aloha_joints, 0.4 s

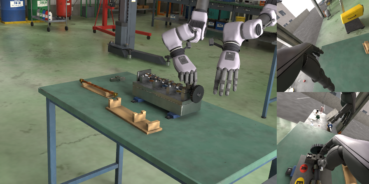R joints 19 3 83 36 -82 -39, 534 -186 142, -14 14 -98, 72 69 0, 5, tips 15 32 124, 22 59 126, 5 45 63, -12 43 56, -28 40 51. L joints 59 -18 21 157 46 -156, 706 -47 209, 0 0 -100, -100 0 0, 96, tips 15 12 123, 26 -105 124, 5 -106 125, -16 -106 122, -40 -102 103. Torso joints 620. Base. Camera 1997 36 609, -90 -28 -33, -32 95 6
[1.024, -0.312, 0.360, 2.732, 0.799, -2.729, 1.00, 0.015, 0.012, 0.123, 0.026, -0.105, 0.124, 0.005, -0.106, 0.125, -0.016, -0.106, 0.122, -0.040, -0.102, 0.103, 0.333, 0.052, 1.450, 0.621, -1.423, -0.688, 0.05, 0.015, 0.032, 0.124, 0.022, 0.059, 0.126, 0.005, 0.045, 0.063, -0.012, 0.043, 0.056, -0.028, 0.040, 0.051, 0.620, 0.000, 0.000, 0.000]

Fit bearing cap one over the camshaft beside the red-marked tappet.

[1.025, -0.313, 0.360, 2.732, 0.799, -2.729, 1.00, 0.015, 0.012, 0.123, 0.026, -0.105, 0.124, 0.005, -0.106, 0.125, -0.016, -0.106, 0.122, -0.040, -0.102, 0.103, 0.333, 0.052, 1.454, 0.621, -1.427, -0.685, 0.08, 0.014, 0.030, 0.125, 0.022, 0.061, 0.125, 0.005, 0.045, 0.063, -0.012, 0.043, 0.056, -0.027, 0.040, 0.051, 0.620, 0.000, 0.000, 0.000]
